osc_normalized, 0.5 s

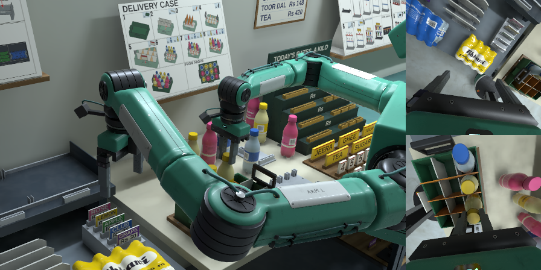R 555 -43 171, 0 0 -100, 94 -35 0, 29. L 601 421 309, 0 -1 -100, 0 -100 1, 110. Base. Camera 30 1241 901, 39 -81 -43, -89 -46 7

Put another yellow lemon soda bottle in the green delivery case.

[0.003, 0.003, -0.113, 0.000, 0.000, 0.000, 0.99, 0.000, 0.000, 0.000, 0.000, 0.000, 0.000, -1.00, 0.000, 0.000, 0.000]
